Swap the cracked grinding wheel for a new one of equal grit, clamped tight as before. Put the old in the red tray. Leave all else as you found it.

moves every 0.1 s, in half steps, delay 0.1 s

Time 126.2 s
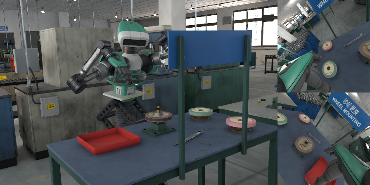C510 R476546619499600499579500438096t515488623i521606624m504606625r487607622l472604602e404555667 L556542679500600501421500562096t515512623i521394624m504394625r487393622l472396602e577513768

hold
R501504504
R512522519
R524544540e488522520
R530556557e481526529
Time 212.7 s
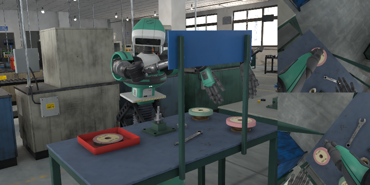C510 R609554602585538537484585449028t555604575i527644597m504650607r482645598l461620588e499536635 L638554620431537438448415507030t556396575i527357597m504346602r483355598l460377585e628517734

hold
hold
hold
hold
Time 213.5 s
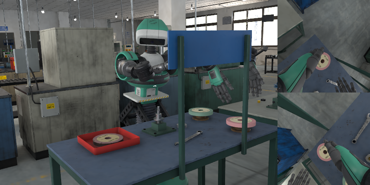C510 R617554606584538539485585449028t555604575i527644597m504650607r482645598l461620588e506536637 L645554626433537436447415506030t556396575i527357597m504346602r483355598l460377585e632517739

hold
hold
R507520502 L497520497
R511542502 L490542491
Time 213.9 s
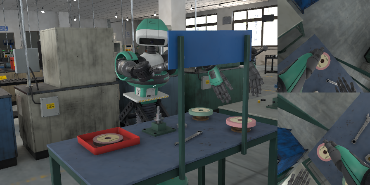C510 R616554606584538539485585449028t555604575i527644597m504650607r482645598l461620588e506536637 L645554626433538436447415506030t556396575i527357597m504346602r483355598l460377585e632517739

R515560501 L484560487
R516566498 L482568486
R517572500 L479574484
R518572502 L479574484e497524482
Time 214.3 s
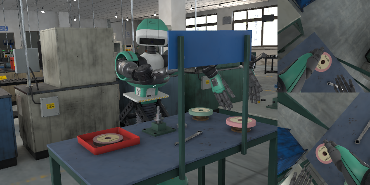C510 R619566606584538539485585449028t555604575i527644597m504650607r482645598l461620588e508542639 L642566623433538436447415506030t556396575i527357597m504346602r483355598l460377585e633521737

R516566502 L482568487
R515558505 L485560489
R513548506 L486548491
R512534508499500498500 L488534492
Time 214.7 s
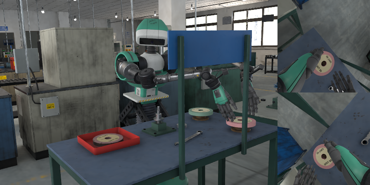C510 R623581607584538539485585449028t555604575i527644597m504650607r482645598l461620588e511548641 L638581620433537436447415506030t556396575i527357597m504346602r483355598l460377585e632527734

R512518508 L488518492
R512504510 L486506491
R516498513m500504495 L481500490
R522498517 L478498487
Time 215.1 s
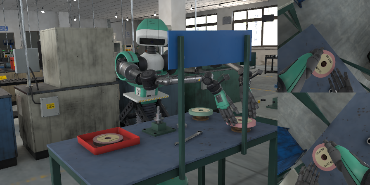C510 R625586608584538539486585449028t555604575i527644597m504651605r482645598l461620588e514549643 L635586618433537436447415506030t556396575i527357597m504346602r483355598l460377585e631529732

R527498520500500500500m500498502r500501499 L474498482m500502502r500504503
R530498523m500497503 L471498479499500503500r500504504
R530498523m500496503r500498502 L469498480m500506508r500505505
R529498525m500496504 L469498480m500508511r500507508
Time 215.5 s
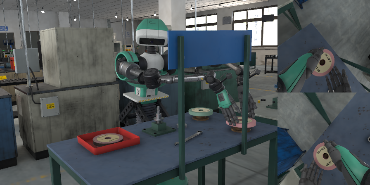C510 R629586610583541537483583447031t555604575i527644597m505657598r483649592l461620588e518548646 L632586616435540436445417504033t556396575i527357597m504340593r482350590l460377585e630528730

Rm499495504r499495506 L472498483m500510514r501509512
R519496523r499495507 L475498486m500511515r501511515
R515496518m499491509r499492511 Lm500512516r501513516
R510496515m499490512r499490514 L479498491m500514517r501513516
